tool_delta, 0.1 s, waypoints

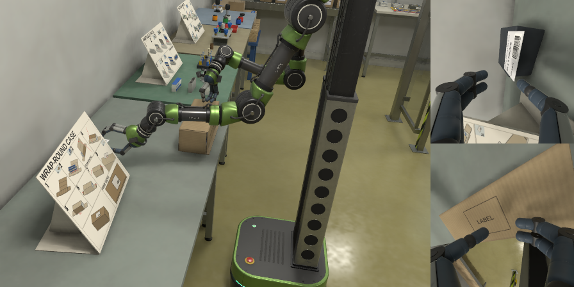R 5 762 1751, -17 94 -30, 45 34 82, 40, tips 0 -29 129, 12 28 131, -12 28 131. L -365 793 1393, -95 31 8, 31 95 -6, 50, tips 0 34 146, 12 -33 146, -12 -33 146. Base. Camera 908, 3 49 87, 100 -6 0

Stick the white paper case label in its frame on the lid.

R500500500t500500500i500500500m500500500 L501528515528500496488t500494500i500506500m500506500 B500499500
